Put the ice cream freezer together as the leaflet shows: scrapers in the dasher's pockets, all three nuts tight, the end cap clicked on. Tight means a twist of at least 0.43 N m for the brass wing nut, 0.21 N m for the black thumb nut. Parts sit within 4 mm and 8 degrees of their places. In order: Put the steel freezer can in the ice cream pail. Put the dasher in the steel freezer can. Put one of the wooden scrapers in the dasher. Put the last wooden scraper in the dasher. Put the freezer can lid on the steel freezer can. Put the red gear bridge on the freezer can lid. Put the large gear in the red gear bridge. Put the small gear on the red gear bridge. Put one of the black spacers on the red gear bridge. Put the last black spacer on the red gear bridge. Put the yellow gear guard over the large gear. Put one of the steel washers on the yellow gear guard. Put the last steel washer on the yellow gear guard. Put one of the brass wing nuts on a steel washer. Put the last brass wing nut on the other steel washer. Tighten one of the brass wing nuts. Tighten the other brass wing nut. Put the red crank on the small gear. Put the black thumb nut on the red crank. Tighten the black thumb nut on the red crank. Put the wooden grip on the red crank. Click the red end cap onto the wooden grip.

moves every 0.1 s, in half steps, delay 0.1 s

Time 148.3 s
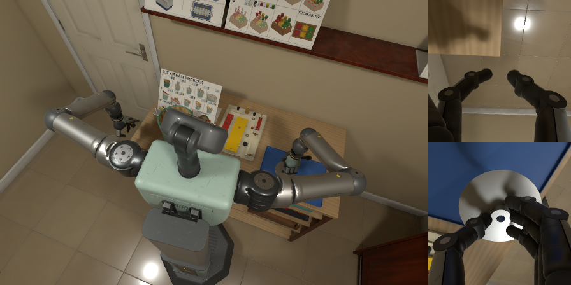C558 R614798396500600498509498400022t500481645i523515646m500521647r477515646e633698333 L381800454500600500460500409019t500519645i523398629m500483647r477397629e358690394

Rt500504499i500501500m500493498
Rt500503499m500494498r500501500
B501506498
Rt500503499 B502517496
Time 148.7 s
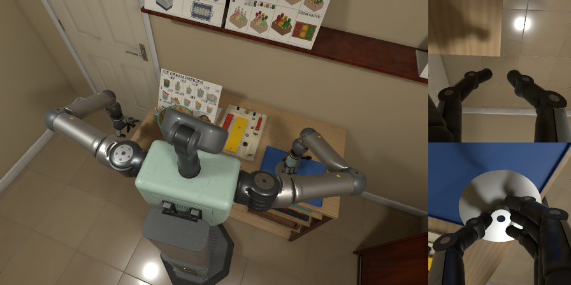C558 R614798396500600498509498400022t500481645i523515646m500521648r477515646e633698333 L381800454500600500460500409019t500519645i523398629m500483647r477397629e357690395

Rm500493498 B503529493
Rt500504499 B504539490
Rt500505498m500492497r500499500 B506547487
Ri500499500 B507555486
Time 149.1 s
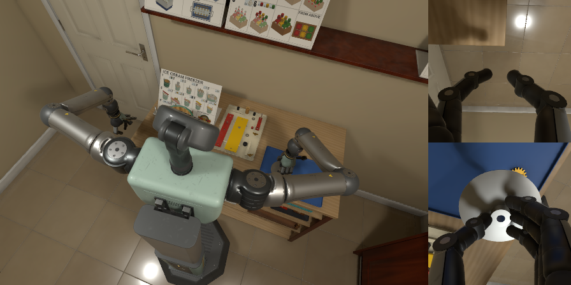C558 R604798398499600498506498400022t500481645i523515646m500521648r477515646e618698335 L372800462499600501457500410019t500519645i523398629m500483647r477397629e345690404

B507560485
B507560484
Rt500506499 B507560484
B507557485
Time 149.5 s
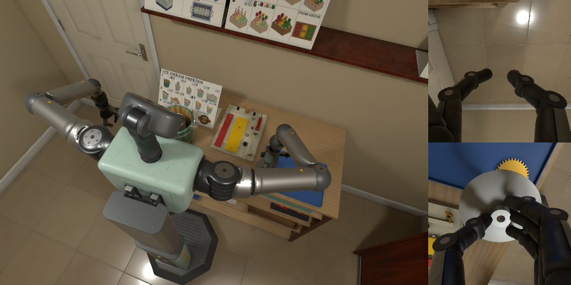C558 R582798403500600498501498400022t500481645i523515646m500521647r477514646e593698338 L354800477500600500453500412019t500519645i523398629m500483647r477397629e324690421

B507552486
Rt500505498m500493498 B506546488
Rt500503498i500501500r500501500 B504538490
Rt500502499m500494498 B503527493
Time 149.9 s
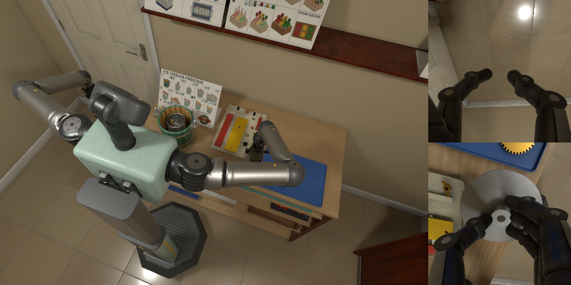C558 R566798407500600498498498400022t500481645i523515646m500521647r477514646e578698341 L341800490500600500450500414019t500519645i523398629m500483647r477397629e311690433

Ri500502501m500495499r500502501 B502515496
Rt500503499i500501500m500493498r500501500
Rt500506498i500499500m500492498r500499500
hold
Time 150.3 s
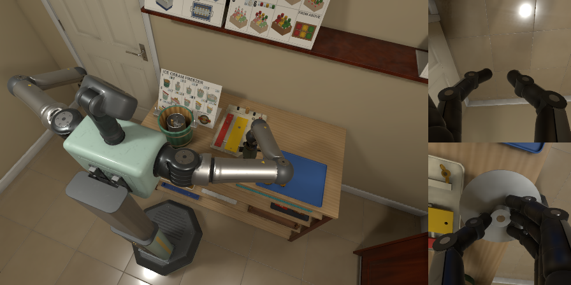C558 R560798408500600498496498400022t500481645i523516646m500521647r477516646e571698343 L336800494500600500449500414019t500519645i523398629m500483647r477397629e306690438

Ri500499500
Rm500493498
Rt500504499
Ri500501500m500494498r500501500
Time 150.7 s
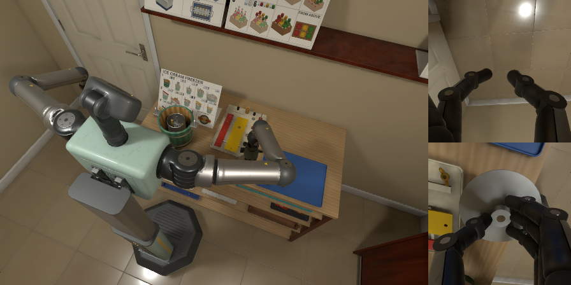C558 R561798408500600498496498400022t500481645i523515646m500521647r477514646e571698343 L337800494500600500448500414019t500519645i523398629m500483647r477397629e306690438

Rt500503499
hold
hold
R500500498t500504499m500493498 L500500498
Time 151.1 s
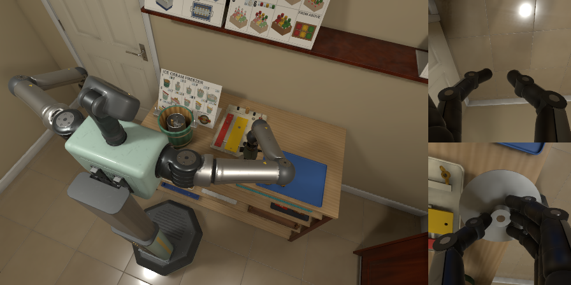C558 R560798408500600498496498400022t500481645i523516646m500521647r477515646e571698343 L336800494500600500449500414019t500519645i523398629m500483647r477397629e306690438

R498510498t500505499e500514504 L498512498e504514504
R498528498i500499500e500532504 L498530498e502530504
R500542498e500544504 L500542498e504544504
R500550500t500504498e500548506 L502550498e504546506
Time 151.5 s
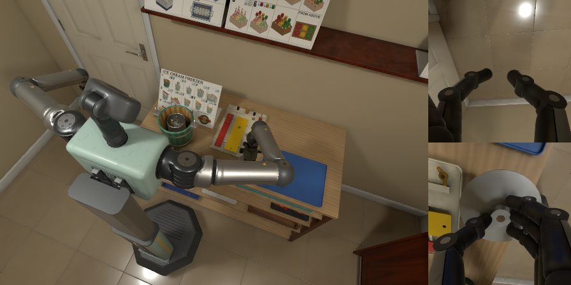C558 R560801408500600498496498400022t500481645i523516646m500521647r477515646e571701343 L336803494500600500449500414019t500519645i523398629m500483647r477397629e306693438

R500550498t500503499i500501500m500494498e500548506 L500552498e504546506
R500546496t500502499m500495498r500501500e500546504 L500546498e504546504
R500540496e500546502 L498540496e502544502
R500530498t500503499e500542500 L498530498e500542500
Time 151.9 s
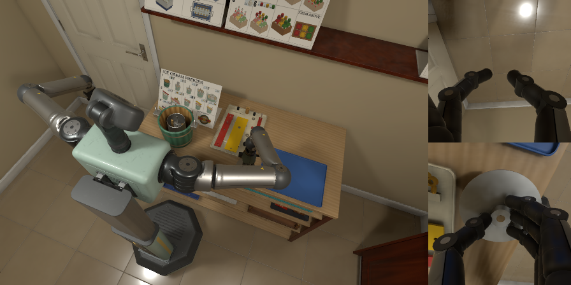C558 R560813408500600498496498400022t500481645i523516646m500521647r477515646e571712343 L336815494500600500449500414019t500519645i523398629m500483647r477397629e306704438

R498514498t500506498i500499500m500493498r500499500e500526502 L500514498e500526500
Rt500508498i500498500m500492498r500498500
Rt500508497
hold
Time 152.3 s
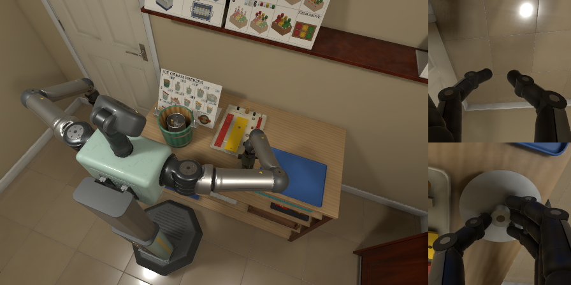C558 R560817408500600498496498400022t500481645i523515646m500521647r477515646e571717343 L336819494500600501449500414019t500519645i523398629m500483647r477397629e306709438

Rt500505499m500492498
Rt500502499i500501500m500493498r500501500
R482488500500494500500i500502500
R456472503500486500500t500501499m500494498r500502500
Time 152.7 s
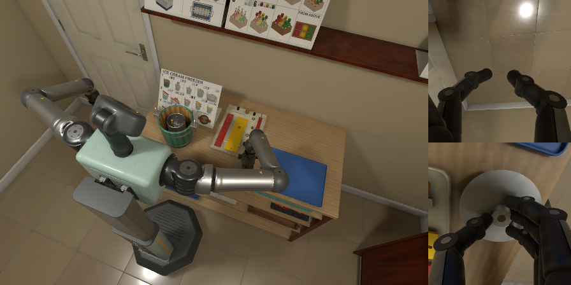C558 R560817408500600498496498400022t500482645i523514646m500521648r477514646e571717343 L336819494500600500449500414019t500519645i523398629m500483647r477397629e306709438

R434458505500480500500
R418448509500476500500t500503499m500493498e500478534
R414446513500474500500t500507498i500498500m500492498r500498500e499462552
R414444517500474500500t500510497i500497499r500497499e497450562
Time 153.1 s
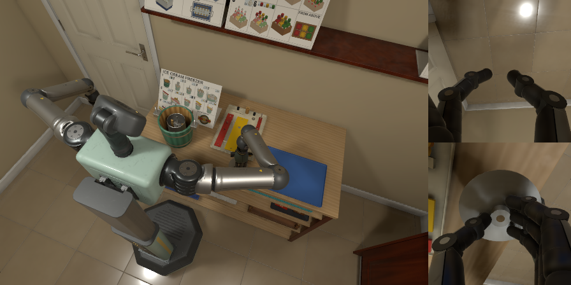C558 R544807410500600498513498401022t500480645i523516646m500520647r477516646e571712349 L336819494500600500449500414019t500519645i523398629m500483647r477397629e306709438

R416446519500474500500m500492497e491444570 Le502498504
R416446521498474502500t500507498m500492498e483436578
R418446523498476502500t500504499i500501501m500492498r500500501e475426580
R418446527500474500500t500502499i500502501m500493498r500502501e465420582
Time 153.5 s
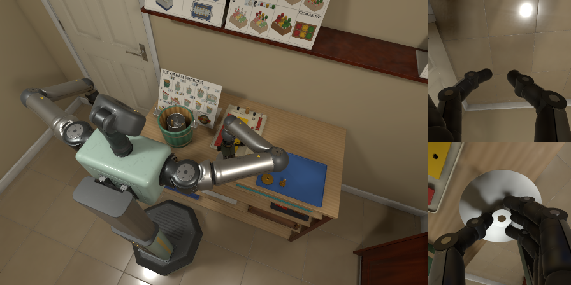C558 R526796415501600498532498405021t500482645i523513645m500522648r477513645e568698365 L336819494500600500449500414019t500519645i523398629m500483647r477397629e306710438

R418448527500474500500t500501500e455420583
R416450525500474500500i500502500e453438577
R412450525500474502500m500494498r500502500e449452573
R412454521498474502500t500502499e443446567
